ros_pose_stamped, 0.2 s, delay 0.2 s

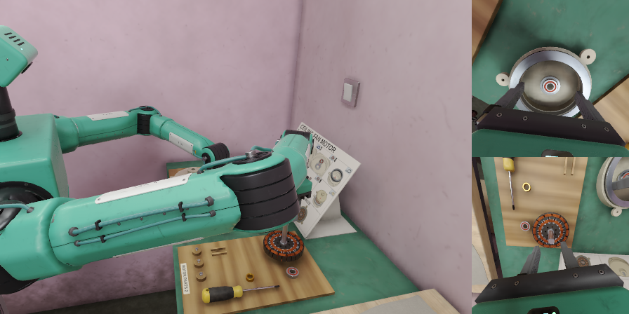R 689 -175 158, 0 1 -100, 0 100 1, 42. L 575 78 45, -1 -1 -100, 26 -97 1, 105. Base. Camera 207 -744 651, 43 80 -41, 88 -47 2
right_pose: {position: {x: 0.6888, y: -0.1752, z: 0.1578}, orientation: {x: 0.001, y: 1.000, z: 0.006, w: 0.002}}
right_gripper: {position: 0.0425}
left_pose: {position: {x: 0.5753, y: 0.0775, z: 0.0451}, orientation: {x: 0.992, y: 0.129, z: -0.004, w: 0.003}}
left_gripper: {position: 0.1049}
base: {forward: 0.0000, left: 0.0000, turn_left: 0.000}

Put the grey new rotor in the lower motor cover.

right_pose: {position: {x: 0.6885, y: -0.1753, z: 0.1581}, orientation: {x: 0.001, y: 1.000, z: 0.007, w: 0.002}}
left_pose: {position: {x: 0.5749, y: 0.0780, z: 0.0411}, orientation: {x: 0.992, y: 0.129, z: -0.006, w: 0.001}}
left_gripper: {position: 0.1100}
base: {forward: 0.0001, left: -0.0001, turn_left: 0.000}
